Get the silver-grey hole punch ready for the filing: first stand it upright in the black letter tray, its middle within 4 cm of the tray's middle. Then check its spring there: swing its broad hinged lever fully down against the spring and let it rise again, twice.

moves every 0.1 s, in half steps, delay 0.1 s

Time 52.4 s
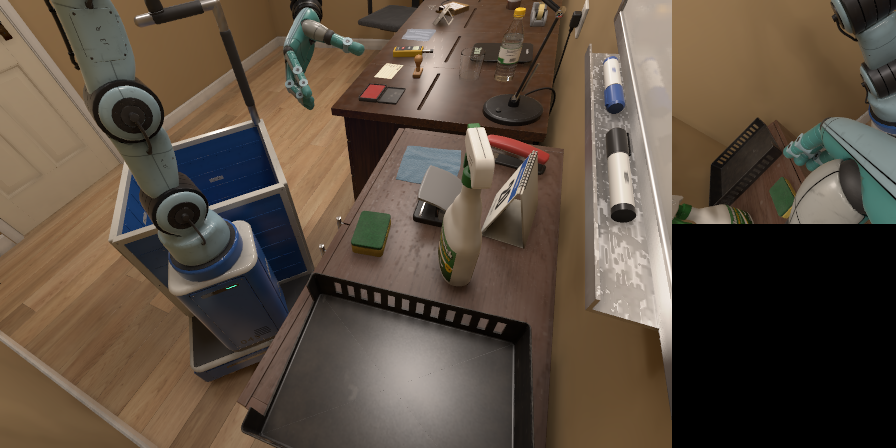C548 R489567410563536431423530444114t518487647i525624648m505625649r485625645l467623622e399503403

hold
Rt500498500i500503499m500501500
Rt500490496i500512494m500507496r500503498l500501499
Rt499480490i500520488m500512492r500512493l499507496
Rt502474483i500524482m500522485r500523485l498516488
Rt501479483i500520481m500520484r500524482l498521483
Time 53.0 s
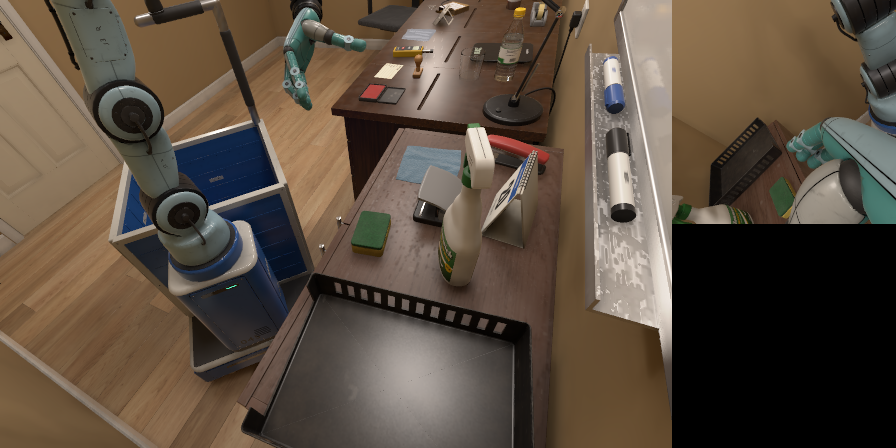C548 R489567410563536431422530444114t517473641i525638642m505633644r485632641l467625621e399503403

Rt502487488r500514487l498520482
Rt498495494m500509491r500507493
Rt499498497i500502498r500505495
Rt499500499i500500501m500501499r500502499
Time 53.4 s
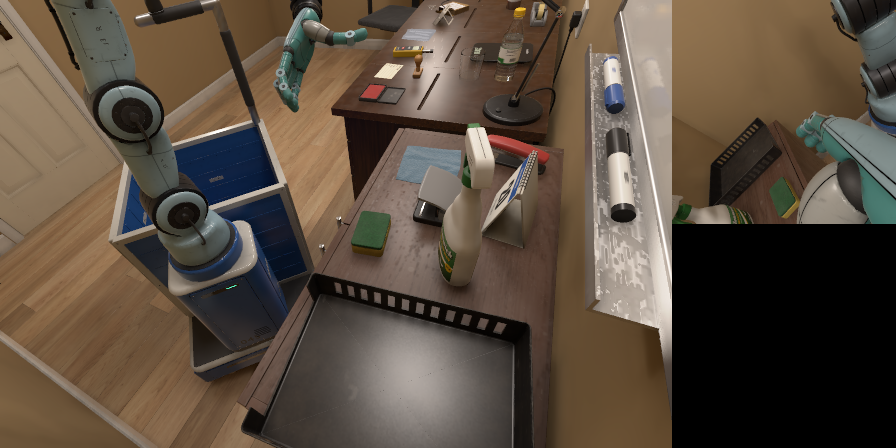C548 R489567410563536431422530445114t518457626i525654626m505652628r485652625l464646602e399503403

R508508494499496503500t500504503i500496504m500496505r500496504l501498503
R522522485497492508500t500505504i500495505m500495505r500495505
R541540470493484514500t500505504i500494506m500495505r500495504
R559560456490476520500t500504503r500498502l501498502
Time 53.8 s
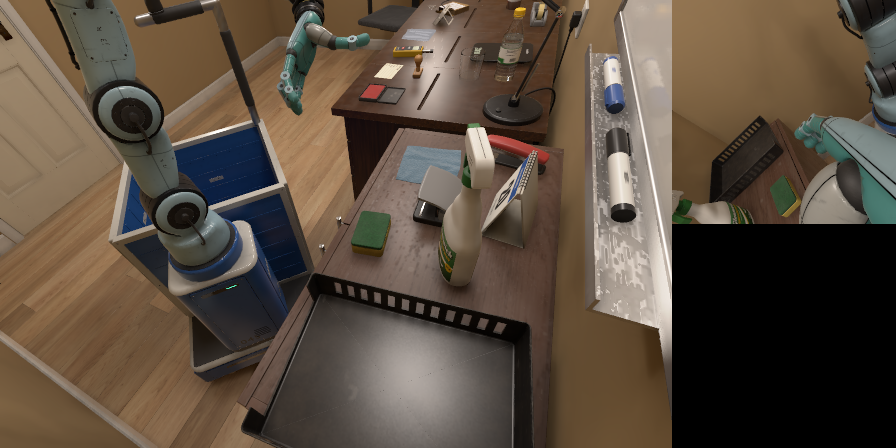C548 R491569409564537433423528442114t518460628i525650630m505649631r485649627l465645604e399503403

R570572447488470526500t500502502i500499500m500499500
R577578443489466528500t500506504i500496502m500498501
R581580442487466528500t500501502i500499500m501500500
R581580442487466528500m500500501
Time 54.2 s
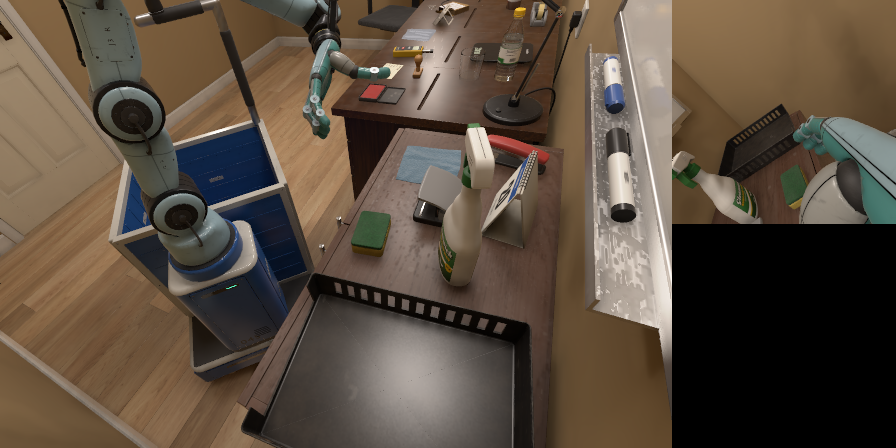C548 R503581401569542441431513428114t518465632i525646632m505647633r485648629l465644605e404504404

R581582442488466530500
R581582442490466529500
R576576446489468528500
R568568452490470525500
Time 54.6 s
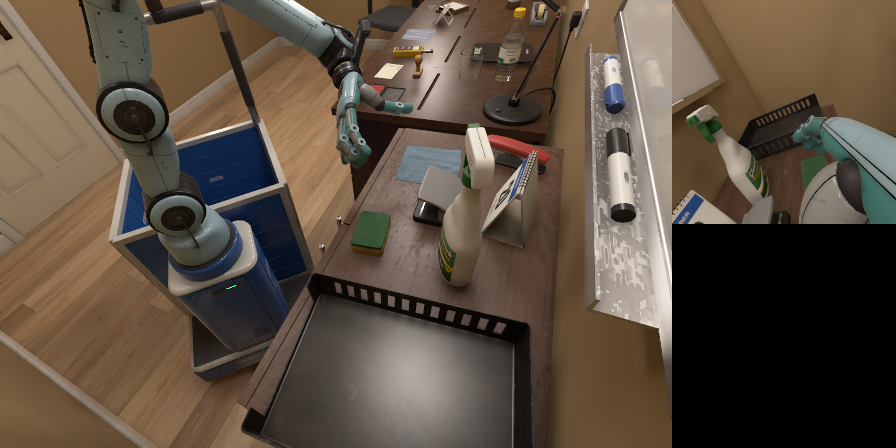C548 R518595391572551452446496416114t518464632i525646632m505647634r485648629l465644605e413506405

R554552461492476520500
R540538472495482513500
R525524484497488508500
R512512492
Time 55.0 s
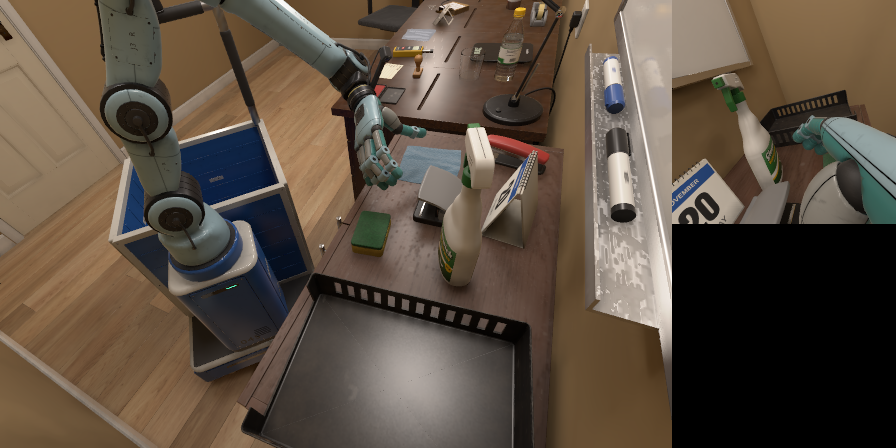C548 R526604385571556458458487410114t518464632i525646632m505647634r485648629l465644605e420508405

R503502496498498501500
hold
R500500500
hold
R505504497t500502502i500499501m500497502r500497502
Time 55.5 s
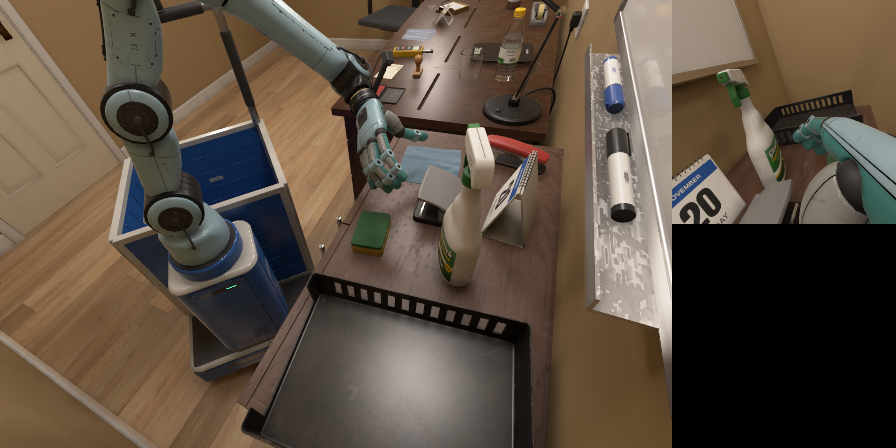C548 R528606384572557460460486409114t518464632i525646632m505647634r485648629l465644605e421509405

R520516491501500502500t500506504i500495504m500494505r500494505l501497503
R537532480502500504500t500509506i500492507m500491507r500491507l501494506
R555546472503502505500t500511506i500490508m500489508r500490508l501491508
R562554468503502507500t500508505i500489508m500489508r500489508l501491508
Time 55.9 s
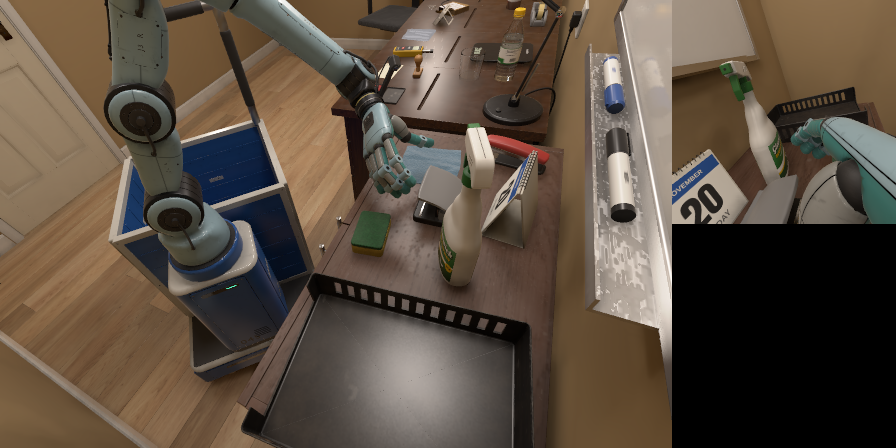C548 R532609382571558460460486409114t518470637i525641637m505640639r485641635l466639609e424510405

R559552470i500489507m500489507r500489507l500491508
R549548477502500504500t500502501i500488507m500489506r500488506l500491507
R538542482t500503502i500489506m500489504r500488504l500490507
R530534488t500505503i500489504m500488502r500489502l501491506
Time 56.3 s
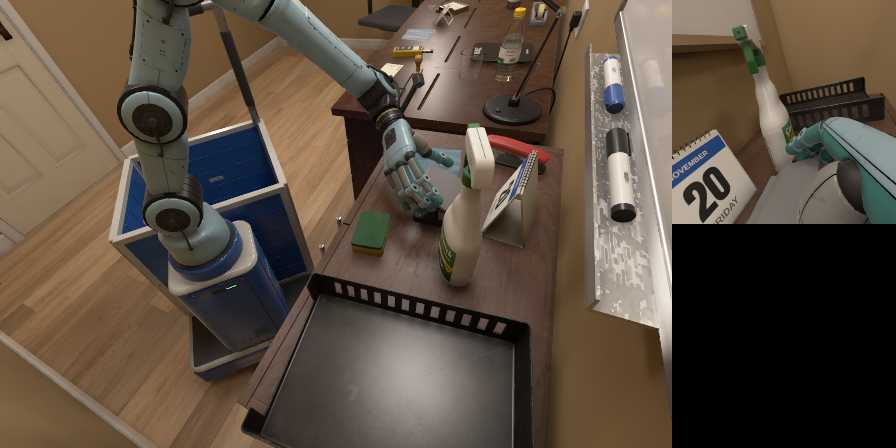C548 R541618377569561460460486410114t518478642i525627647m505627648r485627643l466628619e435515406

R518522491t500508505i500489502m500500499r500502499l501491505
Rt500510505i500490500l500492504
Rt500511503i500491499l500492504
Rt500511502i500490500m500502500r500503500l500494503
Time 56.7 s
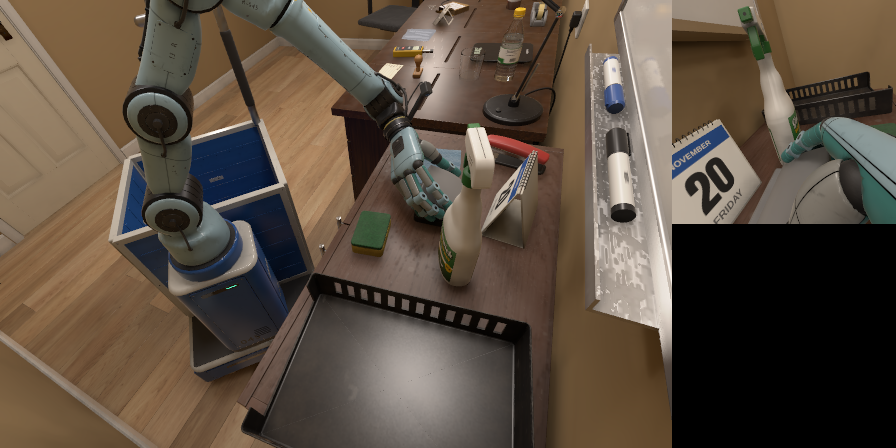C548 R544621376568561460460486410114t518487647i525614649m505626648r485626643l468614627e440518406

Rt500510501i499489500m500502500r500502500l500494502
Rt500510500i499488500l500492502
Rt500510500i499489500l500492501
Rt500511500i499494500l500494500
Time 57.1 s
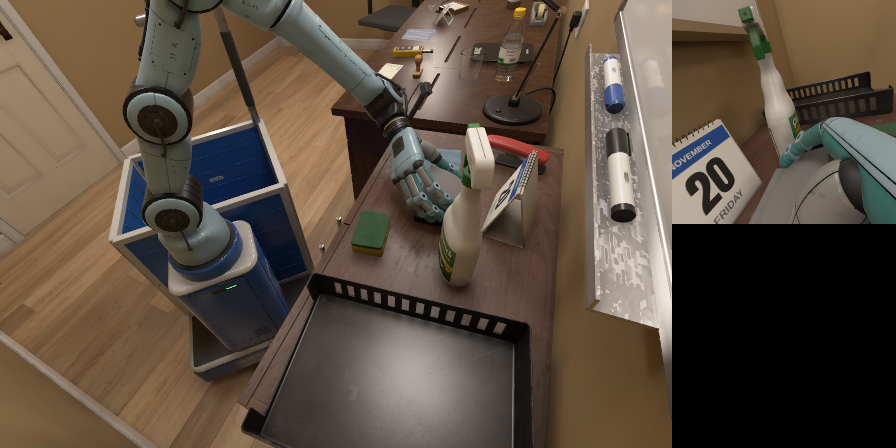C548 R544621376569561460460486409098t518500648i526604649m505628648r485629643l468605630e440518406

Rt500511500i499494500
Rt500508500m500497500r500499500l499508499
Rt501523499i499487499m500493501r500496501l499510499
Rt502538495i499479498m500488501r500495501l500508499
Rt503542494i499479498m500489502r500495501
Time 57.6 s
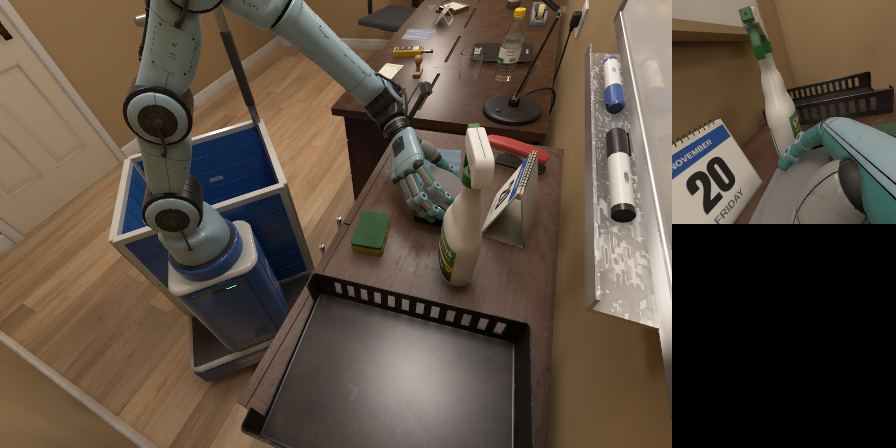C548 R544621376569561460460486409087t518507648i526599649m505625648r485627643l467609629e440518406

Rt503542492i498482498m501482503r501491502l501499500
R499500498t502542491m502477502r501491502l500497501
R497496499t502542490i498488498m502475502l500494501
R492478502499500498500t502543489l499497500
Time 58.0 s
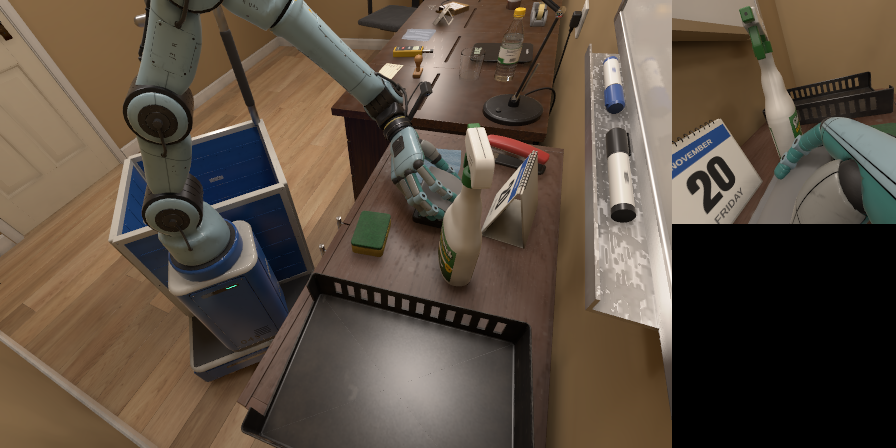C548 R544621376569561460460486409076t518513649i526587649m503626648r484619645l468606630e440518406

R484458508497500495500
R468442517496500491500t503542490i498491498r502498500
R457440525498502490500t503539491i498493498m503481502l499504498
R456452523497502493500t503537492i498494499m503482502l499504498
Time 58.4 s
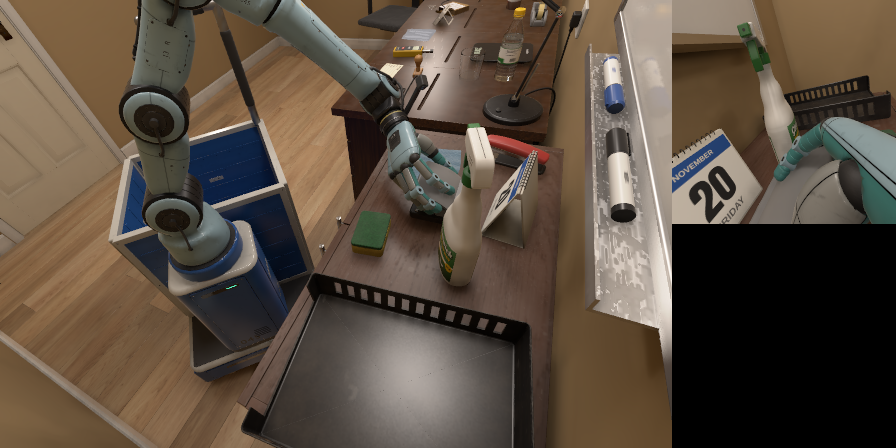C548 R542616377570559460460486410074t517513648i526584648m503626647r484617645l468599632e436515406

R465464519497500495500t502535493i498496499m503483502r502499500l499504498
R478480510t502533494l499504498
Rt502532494i498496499m504483502l499504498
Rt503531494i499497499l499504498
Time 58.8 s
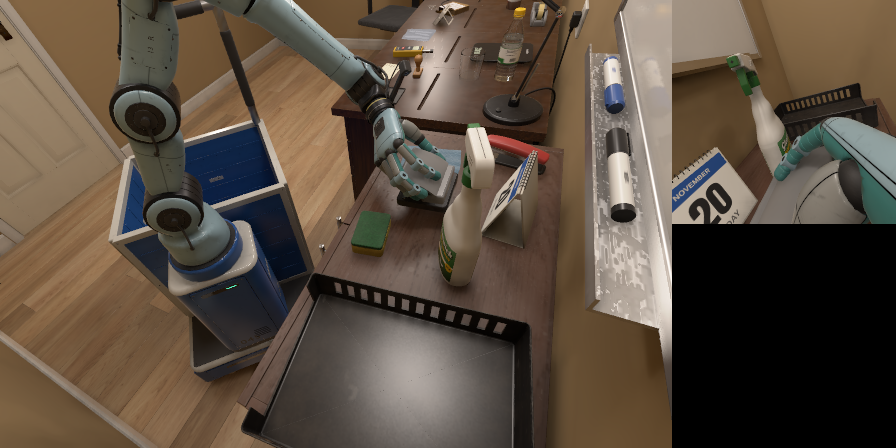C548 R536609380572556459459486410074t517513648i526585648m503626647r484617645l468599632e429512406

Rl499504498
Rt504534493i498495499m503478502l499504498
Rt504541491i498492499m503476502r502498500l499504498
R486492498t505543490i498491498l499504498
R463480493499500498500r502497500l499504498
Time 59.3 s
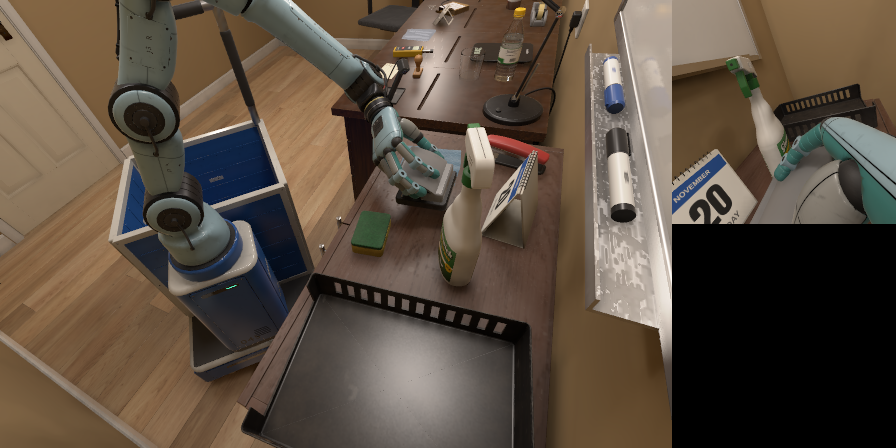C548 R535609381572555459459486410074t516513648i526584648m503626647r484617645l469599632e428512406

R436468477498498496500l499504498
R414460454498496496500t505541491i498493499l499504498
R414462426
R424470401497496499500t504539492i498494499m504478502
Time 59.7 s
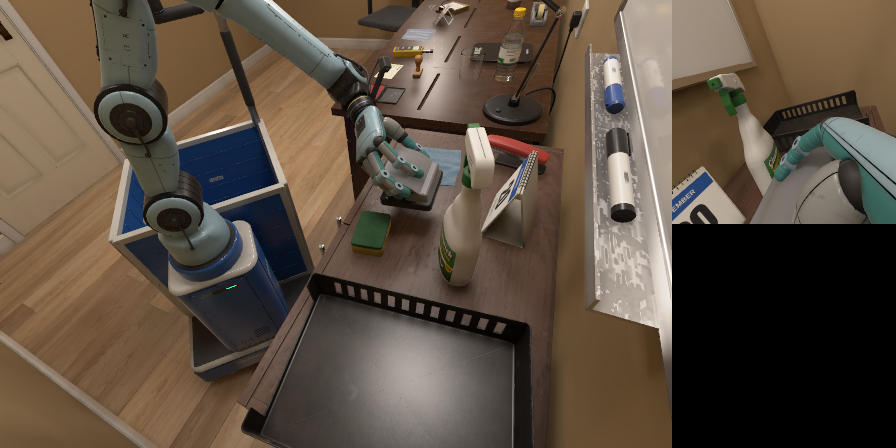C548 R525604376574554460460486409074t517513648i526584648m503626647r484616645l469599632e419508402

R439478385498494501500m504480502
R446482377498494501500t504537492m504481502
R451484373498494501500
R454486371t504537493i498495499m504479502
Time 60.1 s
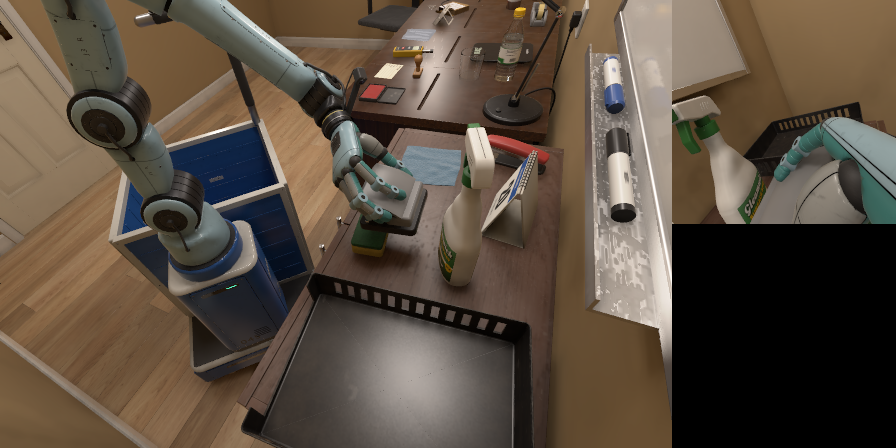C548 R515600357576553462464486408074t516513648i526584649m503626647r484616644l469599632e403504394

R460488369497496499500
R466488368497496499500
R472490367498498501500
R480490365499500503500
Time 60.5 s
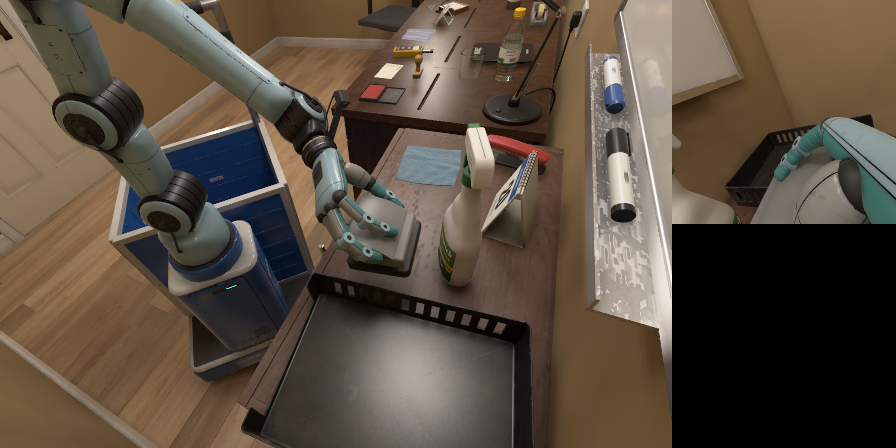C548 R508599334577553465468486407074t516513648i526584649m503626647r484616644l469599632e393503389

R487494365
R492494362501502502500
R499498363
R501502362499502503500t505537492m504478502r501498500
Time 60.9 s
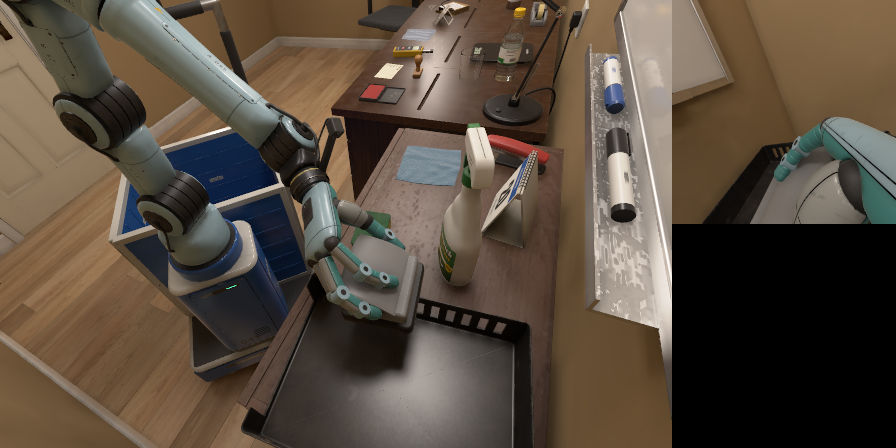C548 R506598311577554466469486406074t516513648i526584649m503626647r484616644l469599632e392503387

R503524377500502504500
R502548397502502508500
R502570426503504512500t505539492i498494499m504477502
R503580450503504512500t506540491r502497500
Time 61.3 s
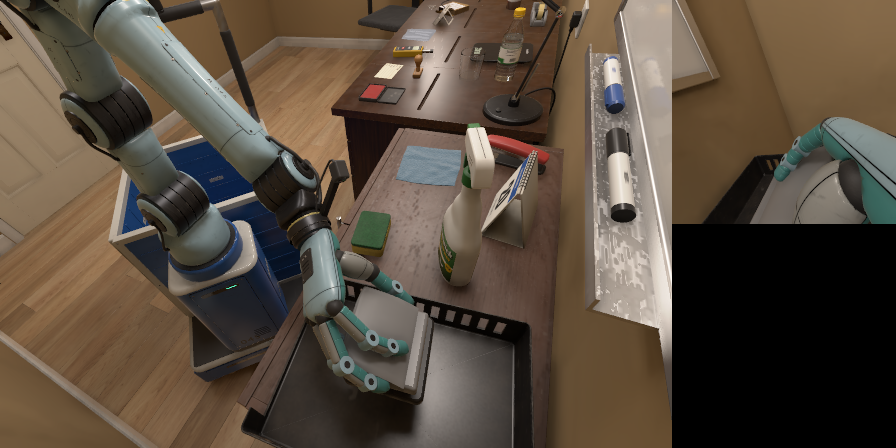C548 R507603291575557467469486406074t517513648i526584649m503626647r484616644l469599632e400504380

R501576471502502510500m504479502
R502564481503502507500t505538492m505481502
R502548490e540510472
R500538496t505537493i498495499
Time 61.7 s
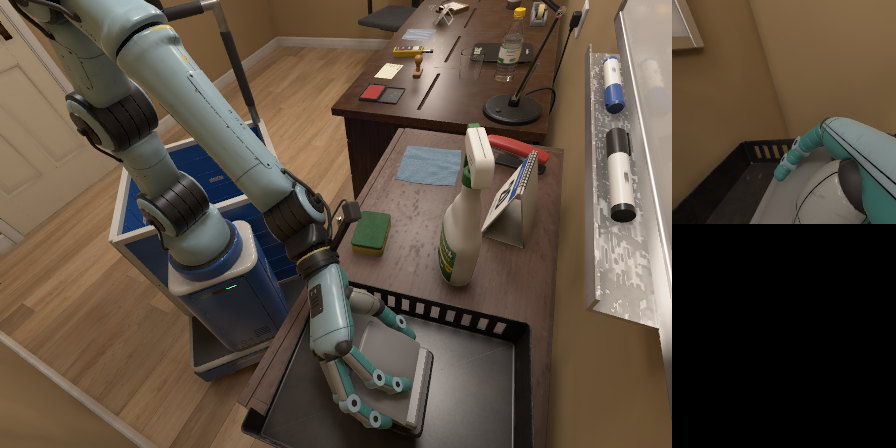C548 R507616286572561467469486406074t517513648i526584649m503626647r484617644l469599632e410507373

R499528498
R497512499498500501500
R498504501t505536493
Rm505479503
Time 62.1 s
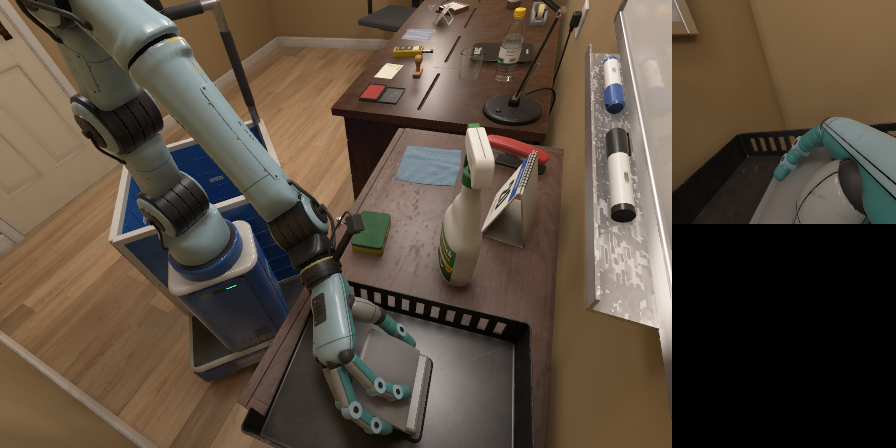C548 R507620286571562467469486406074t518513648i526584649m503626647r484616644l469599632e414508370

hold
Rt504537493m505478503
R500502500500500500500t502526496i498496499m503485502r501498500l500501500
R502500499t501508500i499499500m501496501r501500500
R502498499t500499500i500501500m500500499r500501500
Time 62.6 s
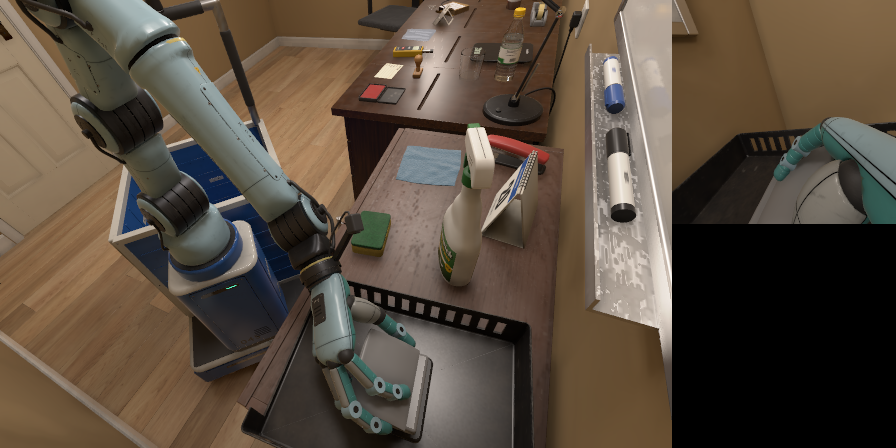C548 R507620286572562467469486406075t518513648i526584649m503626648r484615644l469599632e414508370

Rm500501499r500502500
R500498500i500502500r500503500l500501500
R499498498t501500500m501501499l500501500
R498498496t501497500i499505500m501503498r501504500l500503499
R497500493t501493499i499513500m502508495r502505500l499509497
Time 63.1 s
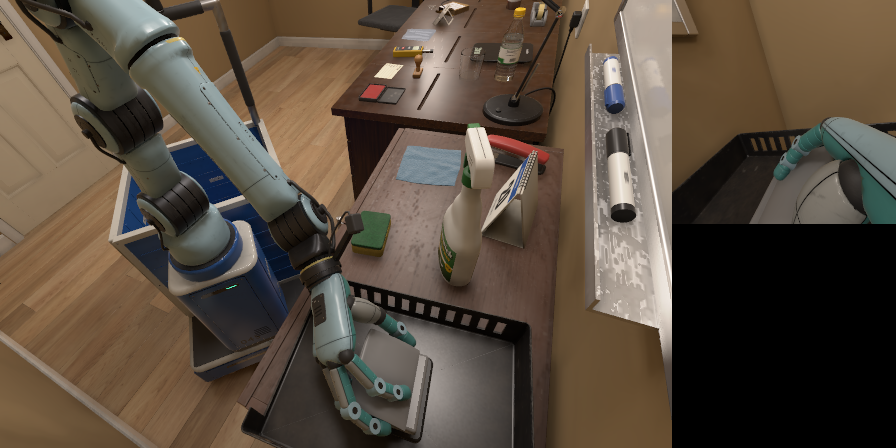C548 R507620286572562467469486406078t517510648i527585649m502628646r483618644l469600632e414508370

R494496492t501487499i498522500m502511493r503507500l499512496
R486480493503500501500t500485499i498529499m502514491r503513497l499514495
R476460500506500499500t500488500i497530497m501512491r503514495l499513494
R460440508507500497500t500491500i499522498m500511491r502518491l500508496
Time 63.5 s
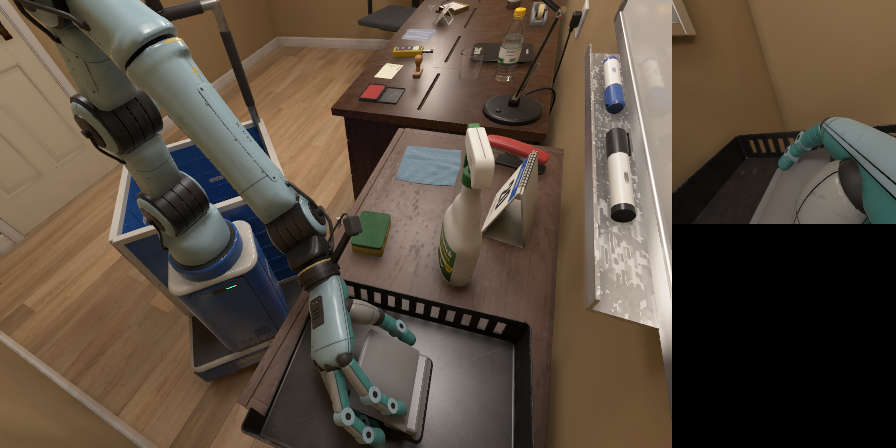C548 R506620284572562467469487406107t518498647i525607649m504639639r485626644l468612628e413508370

R450434515509500496500t500492499i500506501m500510491r500511492l500510494
R443436520509502496500t500491497i501504499m500508493r499507493l499515491
R445446524510502498500t500489495i501504497r499505494
R454458524508502498500t500493496r499503497l499508495
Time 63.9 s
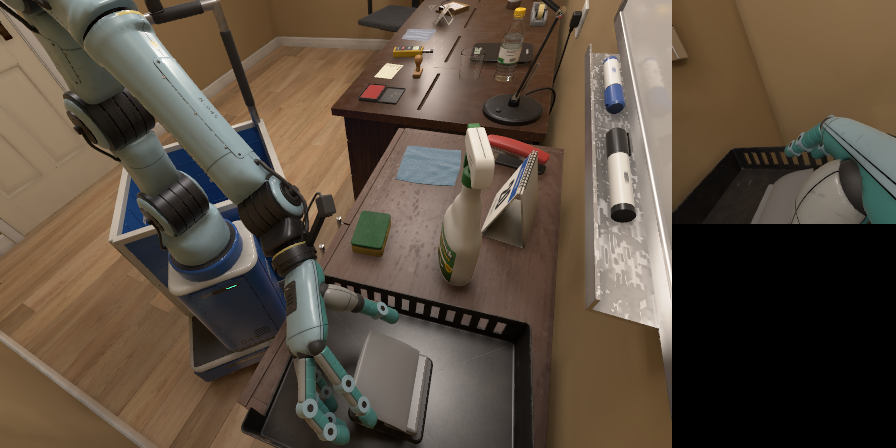C548 R498609286573561470468492406114t518487646i524626648m505653628r486643634l468623622e400504378

R465470519506500499500r499501499l499504497
R480482509r500498501l500501499
R491492504502500499500r500497502
Rr500497502l499500500
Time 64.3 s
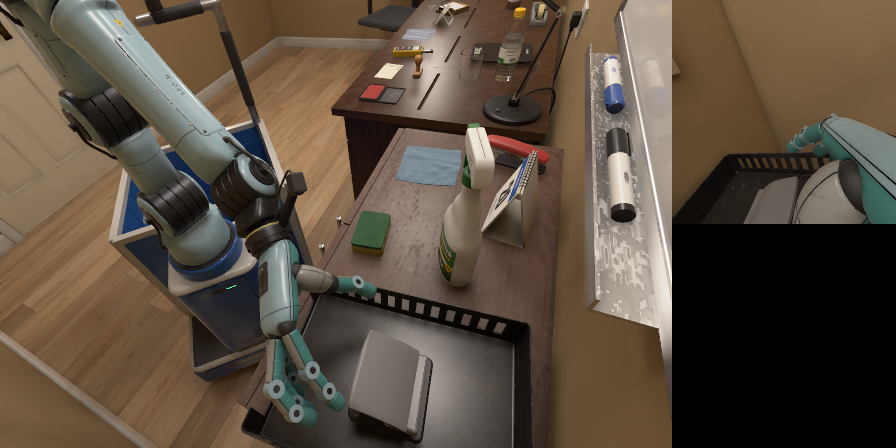C548 R492603290574562472467496406114t518479642i525632644m505655626r485645631l467631617e390502385

Rt502500500r500497502l499501499
R500500500r500498502
Rm500499501r500497502
Rm500498502r500497503l499504497
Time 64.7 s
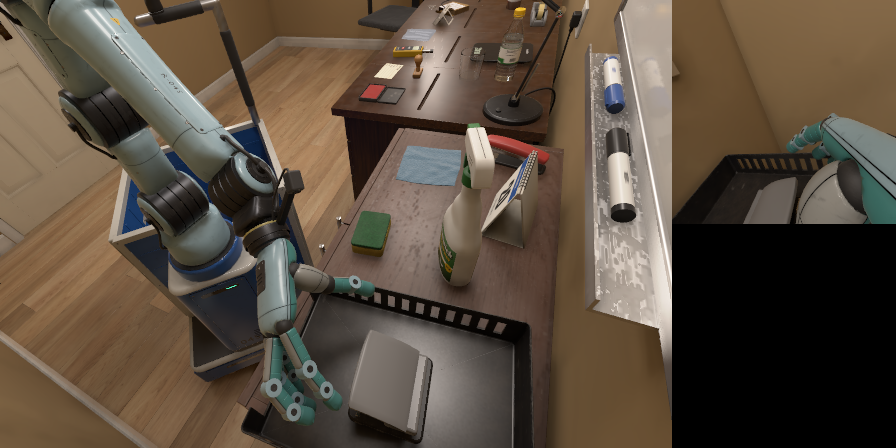C548 R491603290574561472467497406114t519480642i525632644m505655626r485641634l467628619e390502385

Rm500497503l499504497
Rm500497503r500497502
Rt505497501i500483505m500495507r499490505l500490506
Rt504508505i501483505m499495507r499483505l497486508
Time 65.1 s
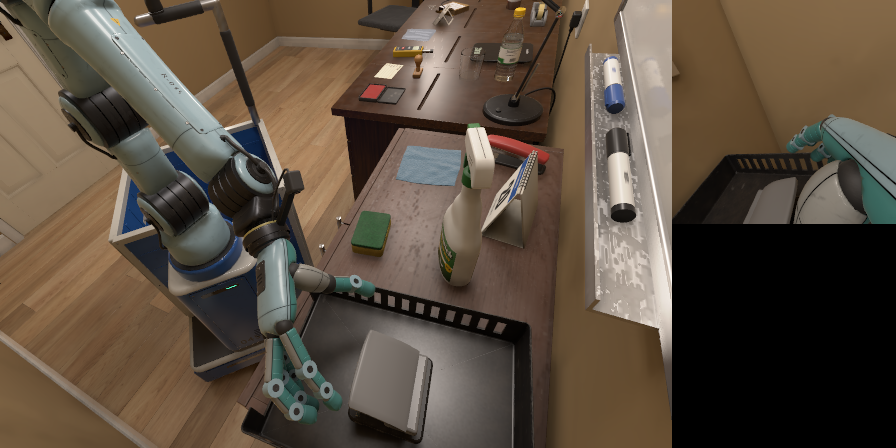C548 R491603290574561472467496406114t520480643i525632644m505652629r485638637l467628619e390502385

Rt503511505i502483504m499491506r497483505l495485508
Rt500508503i501483502m498490506r494484504l496485506
Ri500483501m498486505r496483502l497484505
Ri499483501m500484504r498483501l498484504
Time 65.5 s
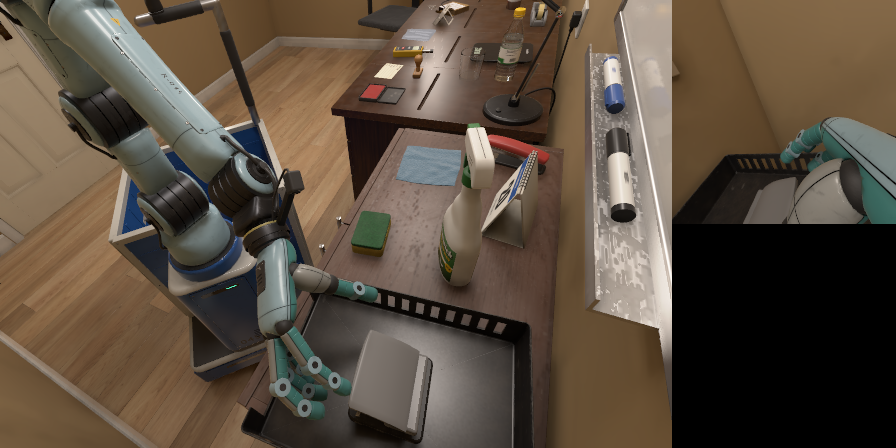C548 R491603290574561472467497406114t524488647i526611649m504643637r482619643l464608629e390502385

Rt500499500i499485500m501484503r501483500l499484503
Ri499487500m501484502r502484499l500484501
Ri500487499m501484501r502484498l502485500
Ri500489499m500484500r502484497l504485499
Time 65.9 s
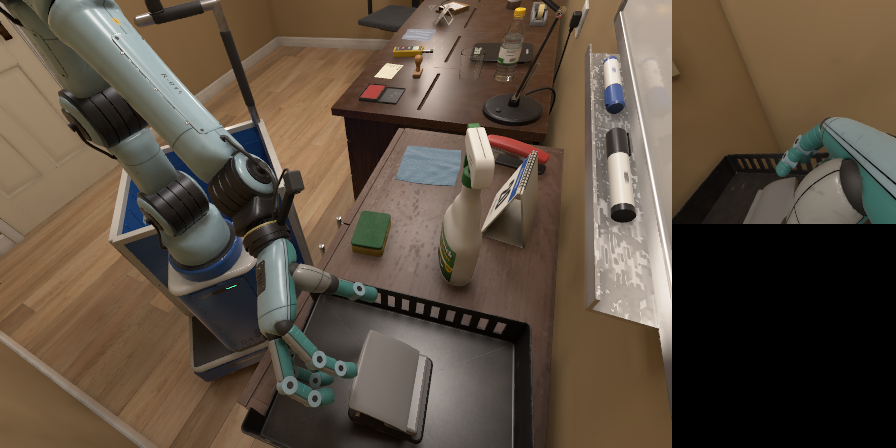C548 R491603290574561472467496406102t523487647i525590650m504623642r481597644l463584634e390502385

Rm500484499r502485496l502494500
Rm500484498r502485495
Rm501485497r502486495
Rm501485496r502486494l500502500
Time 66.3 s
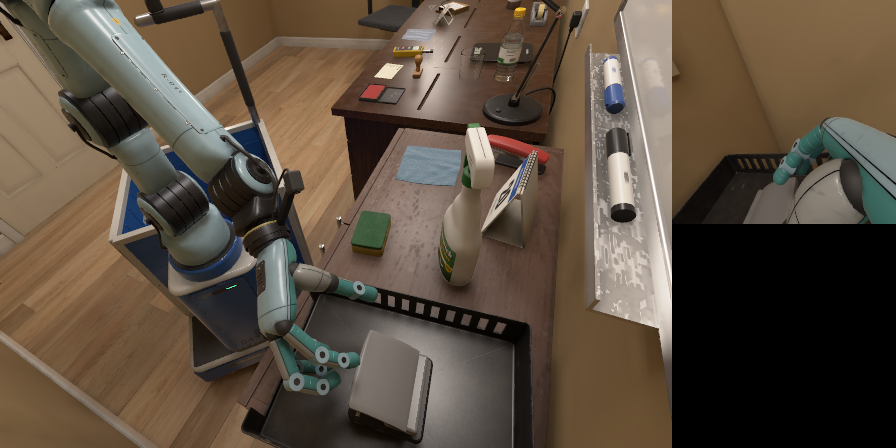C548 R491603290574561472467496406087t524487647i525580649m504602641r483578639l468568634e390502385

R500502500m501486496r502487493l500501500
R505518497m500486495r502487492
R511538495m500487494r502488492
R513556494500498500500m500487493r502489491
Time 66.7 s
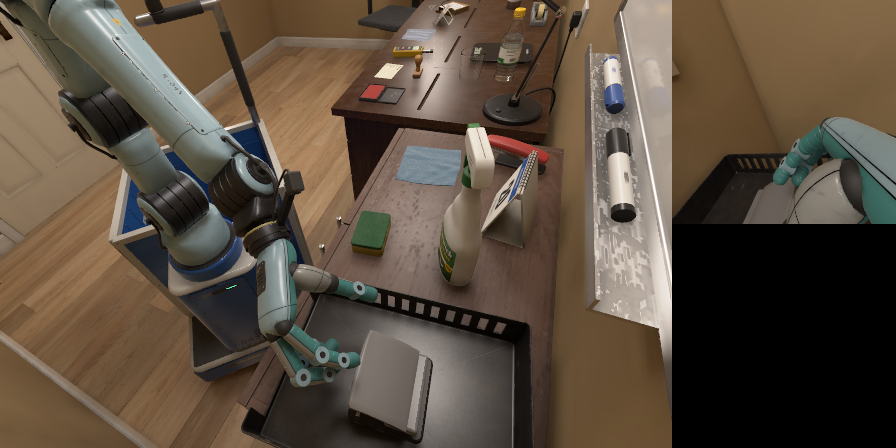C548 R492603290574561472467496406077t524487647i525579649m505584636r486560631l468567633e390502384

R511562495m501488493r501489490
R505564497m501489492r501490490
R500562500m501489492r501491490
R498558501m500490492r501492489
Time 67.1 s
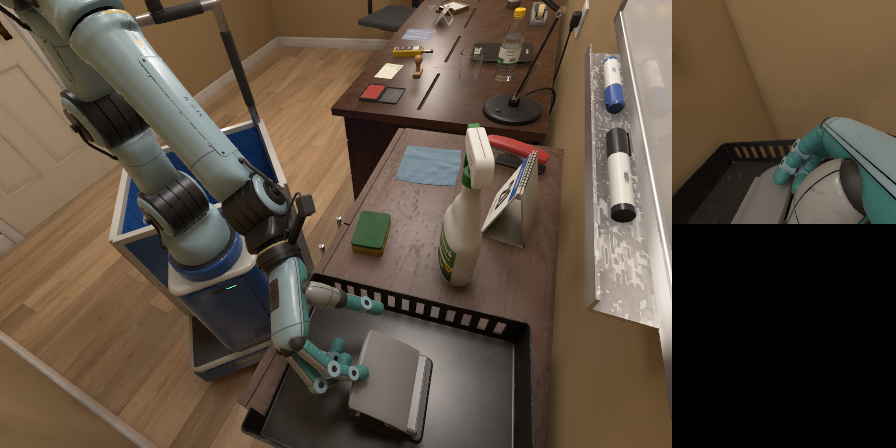C548 R494613289574562473468496405070t523486647i525579649m506568627r488546619l468567633e398504379

R496556502i499501501m500491494r501493489
R499546503i497502502m500491495r501495491
Ri496503502m501492495r500498493
Ri496504502m500492495
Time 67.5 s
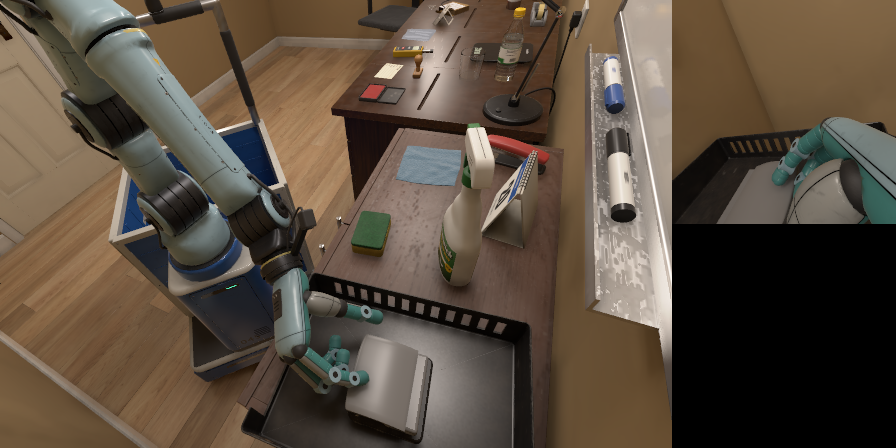C548 R493618289575560471467494406063t523486647i527577649m506556618r489537605l468567633e402506376

Ri496506502m501492494
Ri496508501m500492494
Ri496510501m500493494
R503526501i495511501m500494495
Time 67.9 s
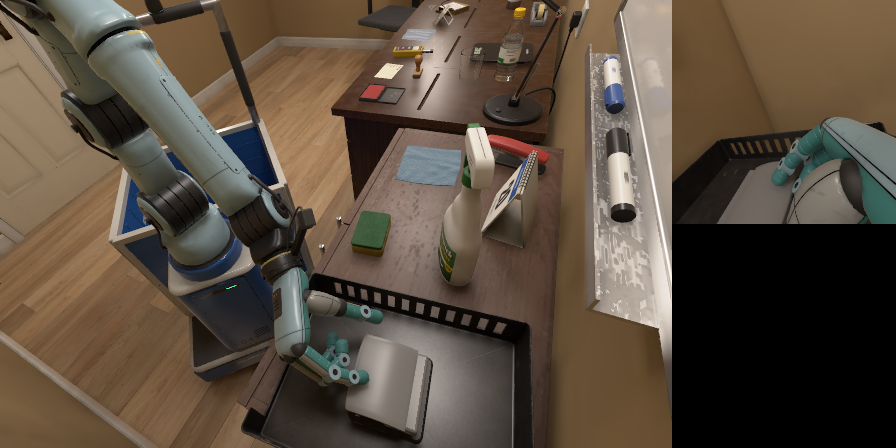C548 R493618289575559470467493406058t524487647i527578649m507546611r489537601l468568633e402506376

R504506500i495511501
R504484498i495511502m500498498
R504460498i495509502
R501446497i497506502
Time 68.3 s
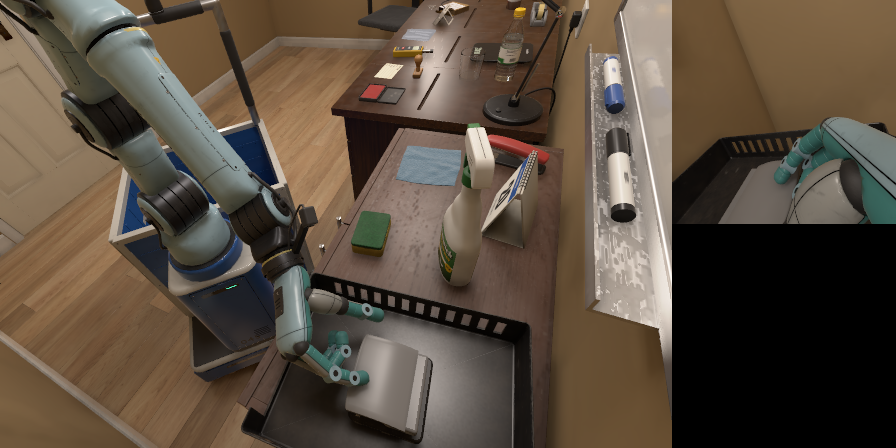C548 R494617289575560471468494405056t523487647i524581649m507540606r489537601l468568634e401505377

R499450498i499500501
R499462498i502493499
R500476500
R500498500i501496499
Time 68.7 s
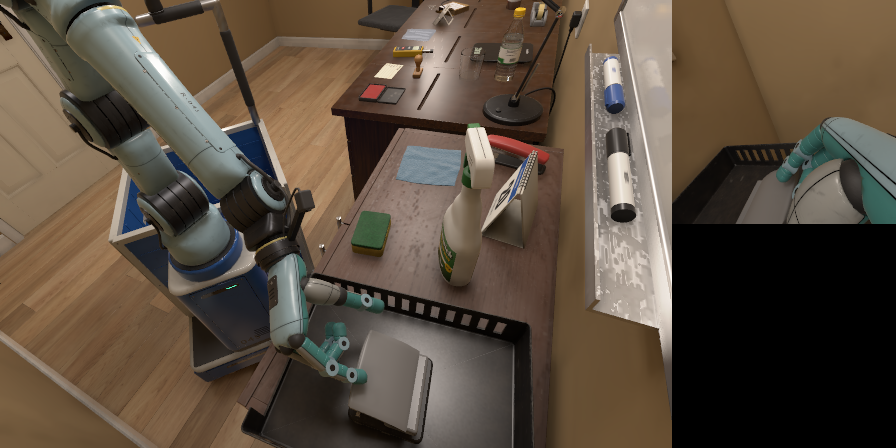C548 R494609289574561472468496405058t523487647i522585651m506540606r489537601l468568634e395503381

R498524501
R498546501
R498560501
R498564501
